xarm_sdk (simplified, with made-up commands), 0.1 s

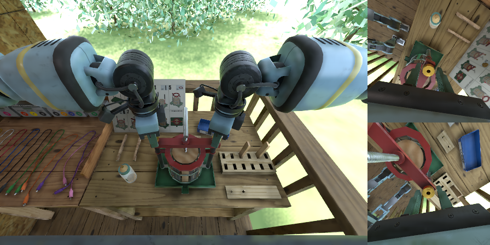R 443 -105 252, -1 0 -100, 89 -46 -1, 39. L 444 93 254, 0 0 -100, 97 23 0, 39. Base. Head 0 48. Camera 208 0 588, 67 0 -75, 0 -100 0
right.set_servo_cartesian([442.9, -104.9, 252.1, -179.7, 0.1, 62.7])
right.set_gripper_position(304)
left.set_servo_cartesian([444.0, 92.8, 253.9, -180.0, -0.1, 103.1])
left.set_gripper_position(300)
base.move(0.0, 0.0, 0.0)
head.move(0.0, 48.3)

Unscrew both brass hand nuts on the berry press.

right.set_servo_cartesian([441.9, -104.0, 252.1, -179.7, 0.1, 33.2])
left.set_servo_cartesian([445.0, 92.8, 253.9, -180.0, -0.1, 73.6])
